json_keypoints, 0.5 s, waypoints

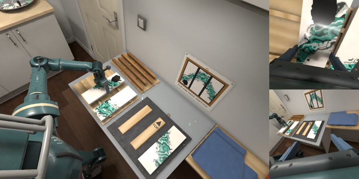R 323 -359 306, 57 67 -48, 71 -69 -12, 110. L 366 465 68, 1 0 -100, 28 -96 0, 103. Base. Camera 318 -192 958, 23 51 -83, 91 -41 -1
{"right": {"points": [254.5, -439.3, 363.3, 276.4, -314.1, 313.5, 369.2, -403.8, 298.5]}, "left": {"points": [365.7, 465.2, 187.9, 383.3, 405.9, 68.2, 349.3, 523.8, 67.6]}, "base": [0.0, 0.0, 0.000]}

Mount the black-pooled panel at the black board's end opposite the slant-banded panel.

{"right": {"points": [254.4, -439.4, 363.2, 276.3, -314.2, 313.5, 369.2, -403.9, 298.5]}, "left": {"points": [365.6, 464.9, 206.2, 381.6, 410.3, 86.4, 350.5, 518.7, 85.9]}, "base": [-0.1, 0.0, 0.000]}
